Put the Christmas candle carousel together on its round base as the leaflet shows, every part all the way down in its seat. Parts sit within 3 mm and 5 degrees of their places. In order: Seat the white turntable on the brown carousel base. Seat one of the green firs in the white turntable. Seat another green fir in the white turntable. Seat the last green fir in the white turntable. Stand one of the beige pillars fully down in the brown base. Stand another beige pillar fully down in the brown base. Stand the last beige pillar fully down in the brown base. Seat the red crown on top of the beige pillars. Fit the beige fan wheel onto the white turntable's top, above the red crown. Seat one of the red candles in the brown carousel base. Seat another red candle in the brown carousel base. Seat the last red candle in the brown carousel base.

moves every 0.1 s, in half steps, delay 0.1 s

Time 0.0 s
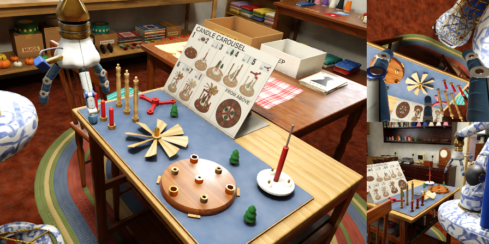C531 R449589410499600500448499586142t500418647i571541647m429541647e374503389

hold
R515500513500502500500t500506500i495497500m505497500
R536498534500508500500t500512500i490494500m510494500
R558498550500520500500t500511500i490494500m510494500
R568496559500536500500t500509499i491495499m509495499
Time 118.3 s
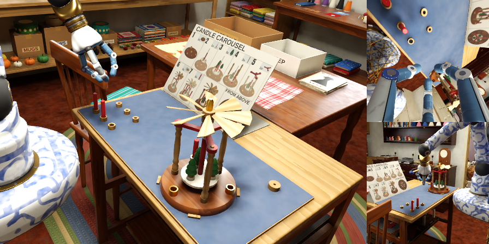C531 R444602476551586489583448481031t500476646i520512646m480512647e395501420

R429568545500464500500
R460576536502478501500
R490566522502490501500
R509548508
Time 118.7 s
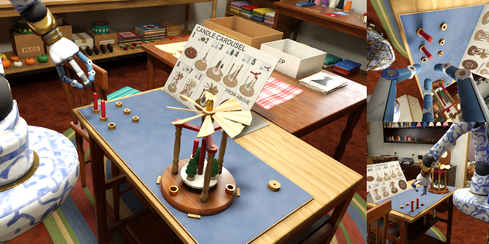C531 R431617486553585500585447501031t500476646i520512646m480512647e388508429

R512526500
R507508500
hold
hold
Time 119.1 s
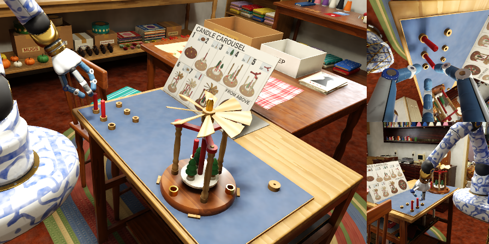C531 R433621486553585501585447501031t500476646i520512646m480512647e387509431

R518518497
R537538495
R543550496499498502500
R537552498
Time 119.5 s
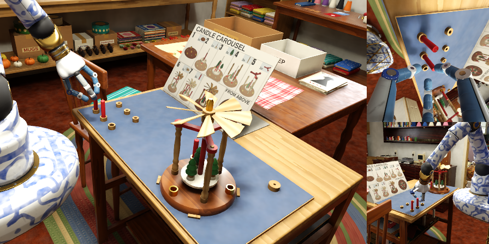C531 R438627486552585501585448501031t500476646i520512646m480512647e388513436

R529544500
R519530500
R510516499
hold
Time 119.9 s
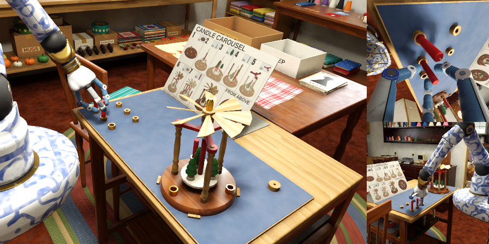C531 R443636486552585501585448502031t500476646i520512646m480512647e389517441

hold
R500498500t500502500i498499500m502498500
Rt500504500i496498500m504497500
hold
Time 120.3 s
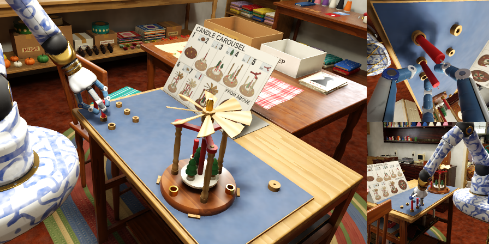C531 R443636486552585501585448502027t500478646i519511646m481511647e389517441

Rt500504500i496498500m505498500
Rt500504500i496498500m505498500
Rt500504500i496498500m505498500
Rt500504500i496498500m505497500
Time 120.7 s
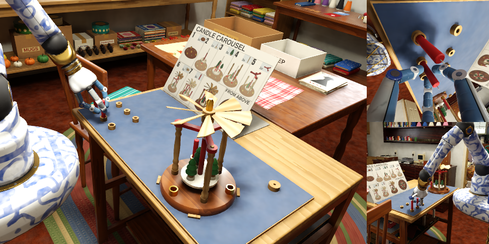C531 R443636486552585501585448502016t500483646i514508646m487508647e389517441

Rt500504500i496498500m505497500
Rt500502500i500499500m502498500
Rt500503498i495497497m505496496
Rt500507496i489494494m510494493
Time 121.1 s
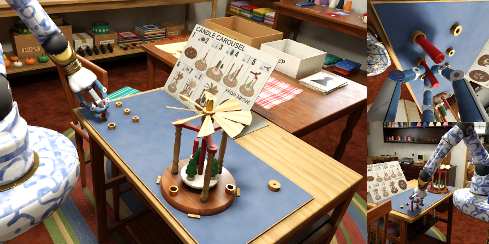C531 R443636486552585501585448502012t500485646i513507646m489506647e389517441

Rt500510495i486492492m514492491
Rm513493492
Rm512494493
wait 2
R500476500
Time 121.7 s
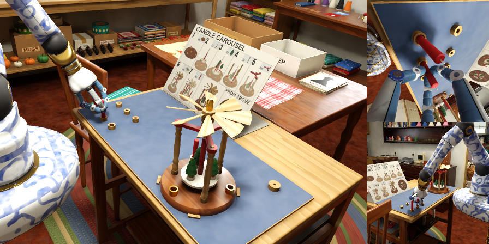C531 R443636486552585501585448502010t500486646i512507646m490506646e389517441

R503450499
R517438499
R536438499
R566434497
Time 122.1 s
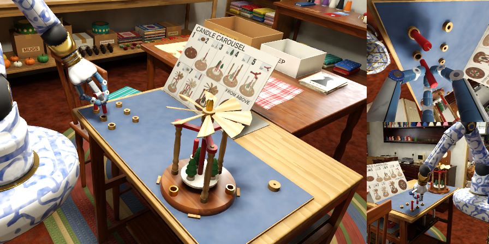C531 R446625486552586501586448502010t500486646i512506646m490506646e393510434

R594430491
R607430485
R607432481
R607434474
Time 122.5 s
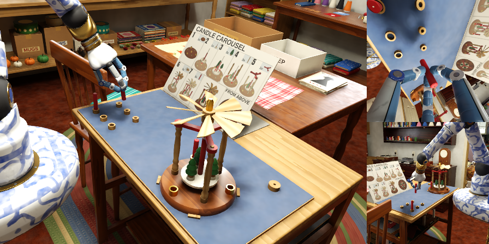C531 R466611483551586501586449502010t500486646i512506646m490506646e406503427

R608434465
R605434458
R598434451
R594434442
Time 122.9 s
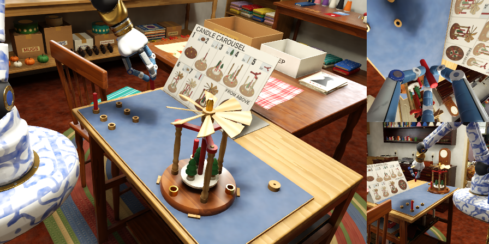C531 R489596475551586501586449502010t500486646i512506646m490506646e415498418

R591436432
R582438424
R576440418500500500500
R571442408500496500500
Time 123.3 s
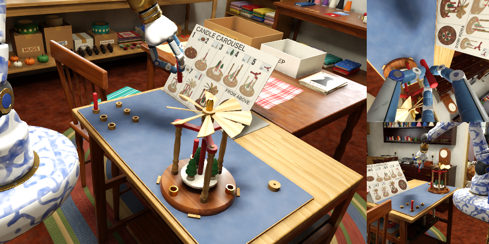C531 R507582459551586501586449502010t500486646i512506646m490506646e421495407

R568444401500490500500
R560450399500476500500
R555454403498460499500
R548462410498452499500
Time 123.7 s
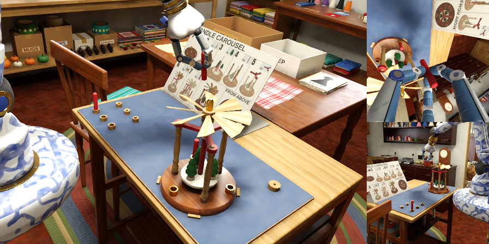C531 R521571438550586509585450514010t500486646i512506646m490506646e422492394

R541472417498448499500
R539478421498446499500
R538480422499444502500
R538486422499444502500t500509495i487495493m511495494
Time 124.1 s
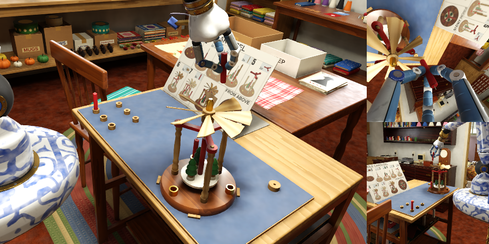C531 R530565420543586527573450545010t500486646i512506646m490506646e426493391

R540492423500444500500
R540498423501444498500
R541506424501446498500e598536506
R544520428498446499500
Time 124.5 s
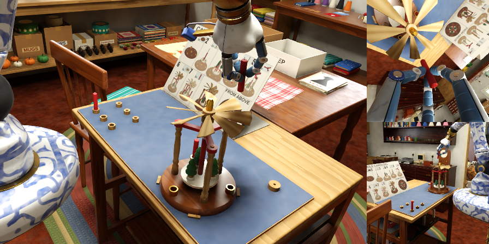C531 R538563403528586542549449571009t500487645i512507646m490506646e444498393

R546536437498444499500
R546552451500446500500
R543566466500446500500
R538576482500446500500
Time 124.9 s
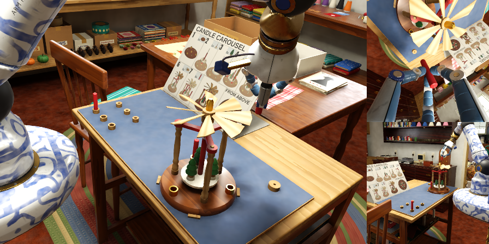C531 R547571391509587549516450585009t500487645i512507646m490506646e468513388

R533580493500446500500
R526582500501446498500
R519584507501448498500
R514582516501448498500
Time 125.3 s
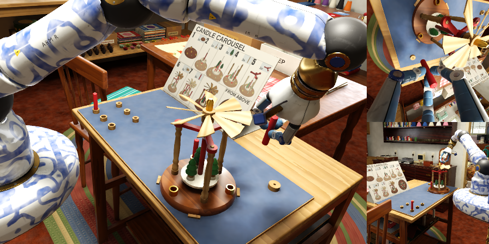C531 R553589390488586549480450584009t500487645i512507646m490506646e484533382

R508584522498448499500
R496592528498448499500
R483596534500450500500
R466590538500462500500e505516548
